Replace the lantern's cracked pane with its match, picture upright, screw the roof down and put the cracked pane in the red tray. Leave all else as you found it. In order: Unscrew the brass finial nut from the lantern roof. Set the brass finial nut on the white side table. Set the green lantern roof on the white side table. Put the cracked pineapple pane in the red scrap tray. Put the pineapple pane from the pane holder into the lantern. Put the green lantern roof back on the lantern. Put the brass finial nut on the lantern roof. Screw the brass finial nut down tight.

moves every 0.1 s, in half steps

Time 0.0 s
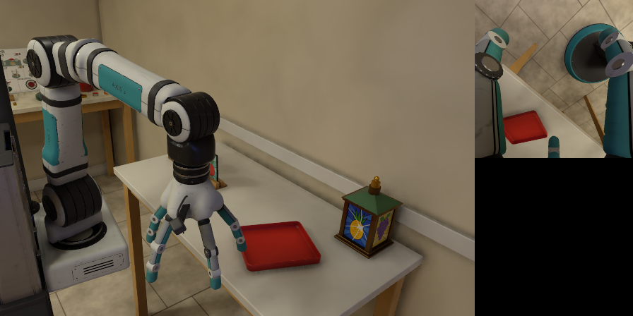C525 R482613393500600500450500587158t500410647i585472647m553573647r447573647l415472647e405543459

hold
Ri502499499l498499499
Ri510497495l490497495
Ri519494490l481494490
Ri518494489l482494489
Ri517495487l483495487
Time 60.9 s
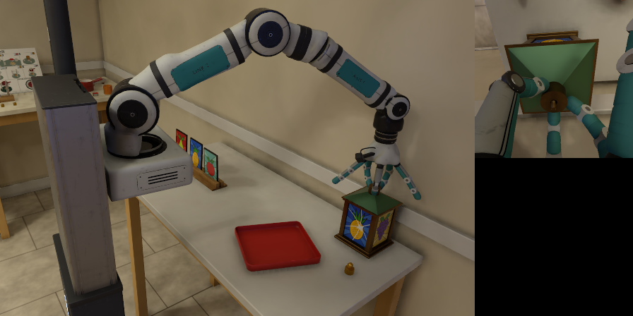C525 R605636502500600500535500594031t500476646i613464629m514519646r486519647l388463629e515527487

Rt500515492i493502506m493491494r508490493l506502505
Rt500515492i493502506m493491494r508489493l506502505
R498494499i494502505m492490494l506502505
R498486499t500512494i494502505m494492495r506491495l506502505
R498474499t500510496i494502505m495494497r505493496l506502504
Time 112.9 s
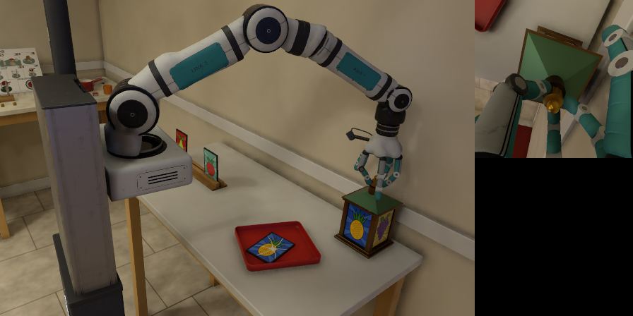C525 R605630502500600500599500512023t500480646i589471645m511516646r488516646l400468640e513525486

R498498499501392498500t500498500m502502500r499502500
R496498499501394498500t500498500
R496496499500394500500r499501500
R498498499500392500500t500499501i515495492m501501501l493497494
R499498498500392500500t500503501i523493485m498498501r502497501l488496490
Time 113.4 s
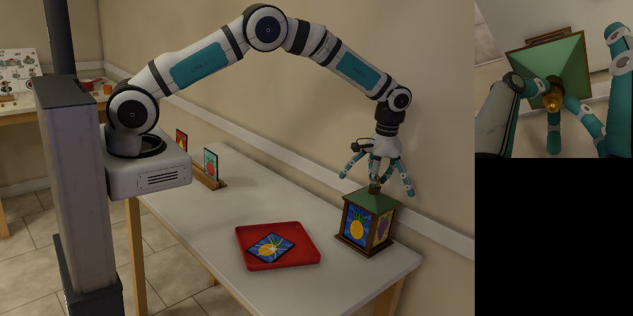C525 R605630502500600500545499589028t500478646i594469643m513518646r487518646l397467638e513525486

R499498498498392499500t500504500m498497500r502496500
R498496499498416499500t500505500m497496500r503496500
R498498501500458500500t500504498i502499498m498497498r502497498l499499499
R498498499500512500500t500507496i498500502m496495497r504495497l503501503
R498498499500566500500t500511493i494502505m495493495r505493495l506502505
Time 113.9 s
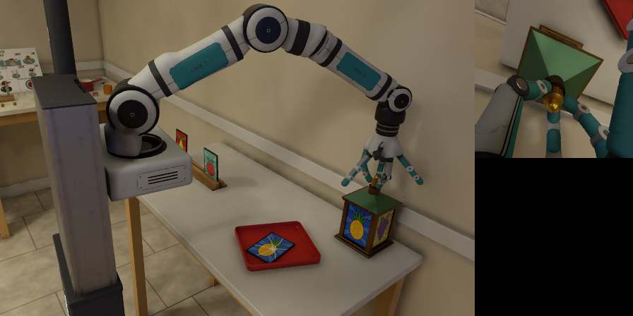C525 R605630502500600500494500600021t500481646i612464630m511515646r489515646l388464630e513525486

R498498499500598500500i494502505l506502505
R498496499501608498500t500510495i494502505m495493496l506502505
R496496499501608498500i494502505l506502505
R496496499500608500500i494502505r504493496l506502505
R498496499502608501500i494502504l506502504
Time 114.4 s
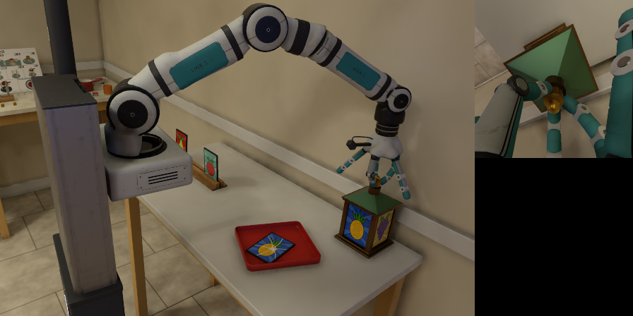C525 R605631502500600500577500563020t500482646i603467638m510514646r490515646l397467638e513525486

R498496499502608501500i497501502l503501502
R498496499500608500500t500507496i499500500m497495497r503495497l501500500
R498498499500608500500t500502499i502499499m499499499r501498499l498499499
R498496501500602500500t500499500i502499499m500501500r500501500l498499499
R496496499500566500500i502500499r500501500l498500499
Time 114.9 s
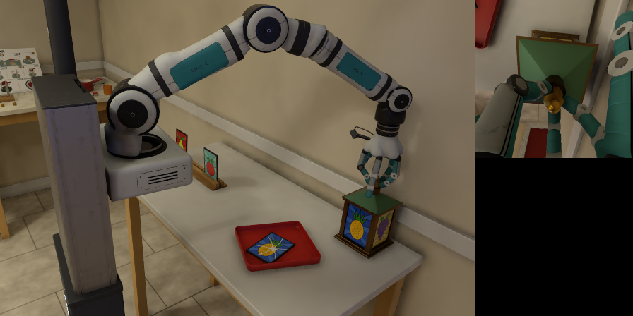C525 R605631502500600500598500480021t500481646i601467639m511515646r489515646l399467639e513525486

R496498499500518500500t500499500m500501500r499500500
R498498499500460500500m501501500r499500500
R498498499500414500500t500498500m502502500r498501500
R498498499500394500500r498502499
R496498499500392500500t500498500i502499498l498499498
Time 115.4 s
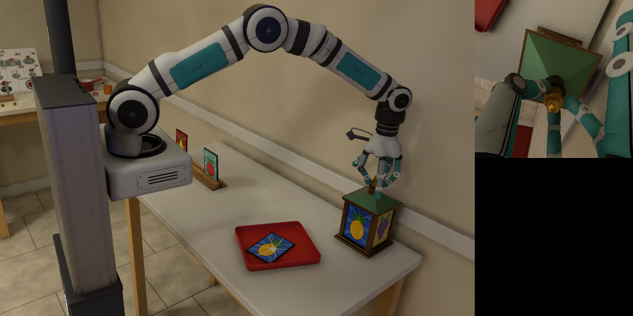C525 R605630502500600500599500511027t500479646i602467639m513517646r488517646l398467639e513525486

R498498499500392500500t500498500i505498496m501501500r499501500l495498496
R498498499500392500500i508497494l492497494
R499498498500392500500
R497498497500392500500i508497493l492497493
R498496499501392498500t500503500m498498500r501498500
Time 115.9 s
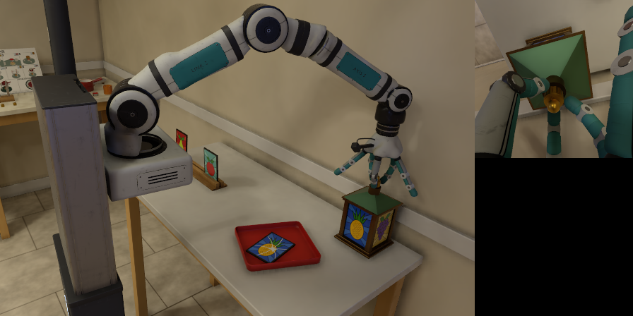C525 R605630502500600500545500589030t500477646i609465633m513518646r487519646l391465633e513525486

R498496499501392498500t500504500m497497500r502497500
R498498499500416500500t500504500m497497500r502497500
R496500499500458500500t500504500i501500499m498497500r502496500
R498498499500512500500t500502499m500499499r500499499
R498498499500566500500t500505497i499501501m498496498r503497498l501500501
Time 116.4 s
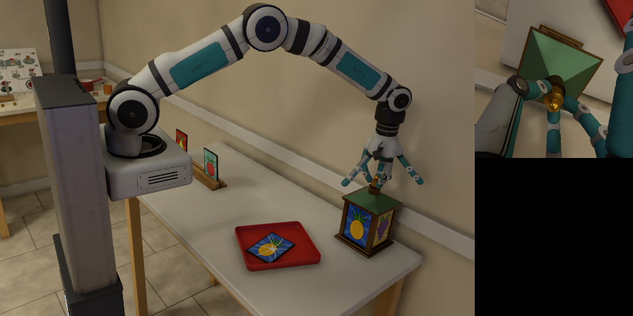C525 R605630502500600500494500600023t500481647i611464631m511515647r488516647l388463630e513525486

R498498499500598500500t500509495i496501504m495493496r505494496l505502504
R498498499500606500500t500509495i494502505m494493495r505494496l508503507
R498498499500608500500t500510495i493502505m493494495r504493496l506502505
R498496499500608500500i494502505m493494496l506502505
R498496499500608500500i494502504l506502505
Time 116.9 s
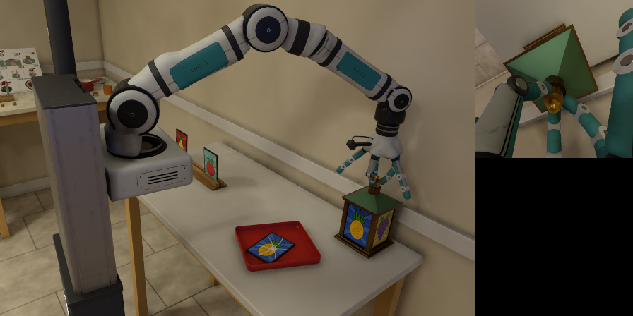C525 R605630502500600500577500563020t500482646i603466637m511514646r490515645l396466636e513525486

R498496499500608500500i494502504l506502504
R498496499500608500500t500506497i498501501m496495497r503496498l503501502
R496498499501608498500t500502499i503499498m499499499r501499499l498499498
R496498499501602498500t500499500i504498497m500501500r500500499l493498495
R496498499502564501500i503499498m500501500r499500500
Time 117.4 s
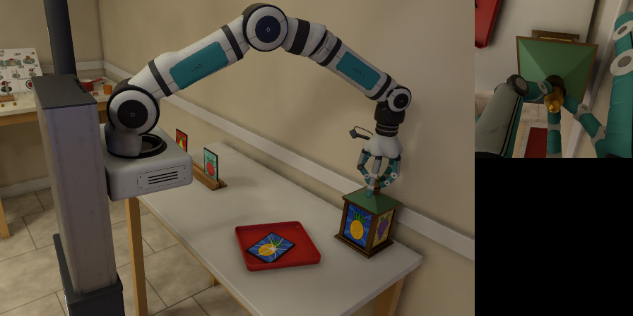C525 R605630502501600500596499471022t500482646i601467639m512515646r489516646l402468641e513525486

R498498499502518501500t500499500r499500500l496499497
R499498498500460500500t500499500m501501500r499500500l497499497
R498498499500416500500t500498500r499501500
R498498499500396500500
R498498499500392500500
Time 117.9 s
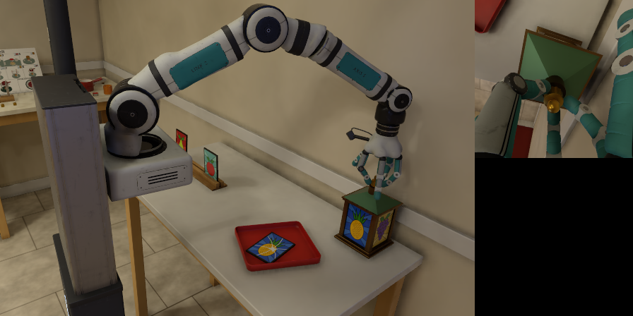C525 R605630502500600500599500511026t500479646i603467638m512517646r488517646l401468641e513525486

R499498498500390500500t500499500i502499499m501501500
R498498499500392500500t500498500i506498495m501502500r499501500l491497493
R498498499501392498500i507498494
R496498499501392498500t500499501i508498493m500500501r499501501l487496489
R496498499498392499500t500503500i506498495m498497500r502498500
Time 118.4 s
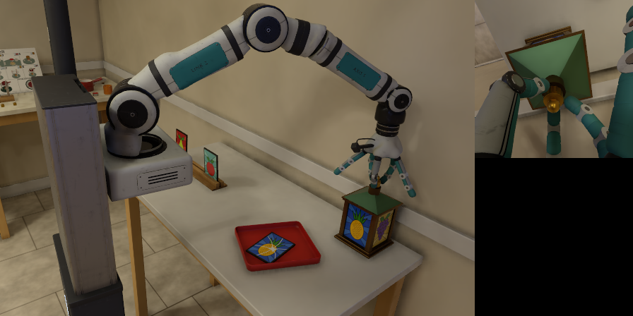C525 R605630502500600501554499584029t500477646i608465633m513518646r487518646l396466637e513525486

R498498499498392499500t500504500m497496500r502497500
R498498499500416500500t500505500m497496500r503496500
R498498499500458500500t500501500m499499500r500501500
R498498499500512500500t500503498i499500501m498497498r501498499l498499498
R498498499500564500500t500507496i496501504m496494496r504495497l501500500
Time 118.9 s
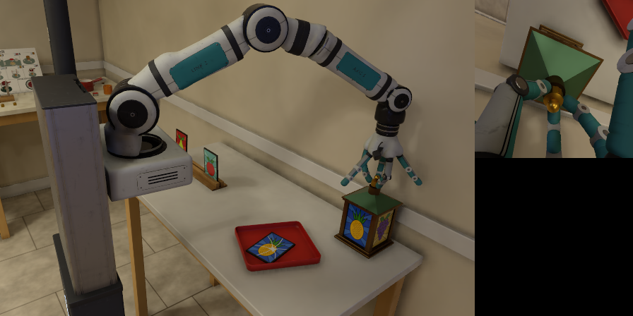C525 R605630502500600500490500599023t500480647i613463629m511515647r488516646l390465632e513525486

R498498499500598500500t500510495i493502506m495493495r505493496l504501503
R498496499500608500500t500509495i493503506l506502505
R498496499501608498500t500510495i494502505m494493495r505493496l504501503
R498496499501608498500i494502505l502501502
R496496499500608500500i494502505l501500501
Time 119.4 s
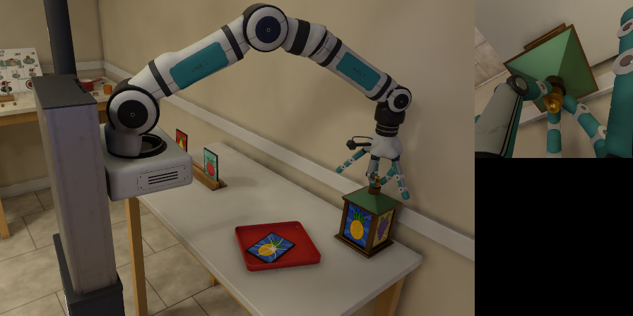C525 R605631502501600500577500563020t500482646i604466637m510514646r489515646l399467639e513525486

R496496499502608501500t500509495m495493496l501500500
R498496499502608501500t500506497i499500501m496495497r503495497
R498496499500608500500t500502499i502499498m499498499r501498499l499500500
R496496499500602500500t500499500i503499498m500500499r499500500
R496498499500564500500m500501500
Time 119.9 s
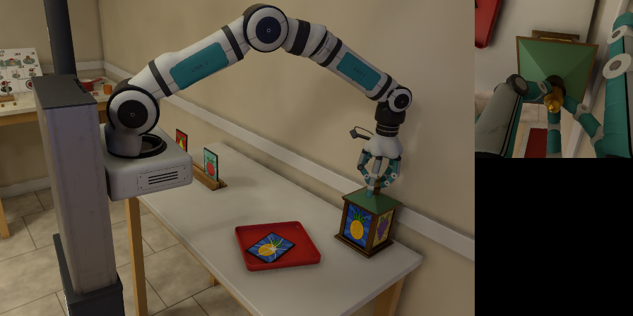C525 R605630502500600500596500471022t500481646i600467640m511515646r489516646l401468641e513525486

R498498499500524500500t500499500r500500499
Rt500499500m500501500r500501500
Rt500497500m501502500r499502500
R496498499500492500500t500498500
R497498497500456500500i501500499l499500499
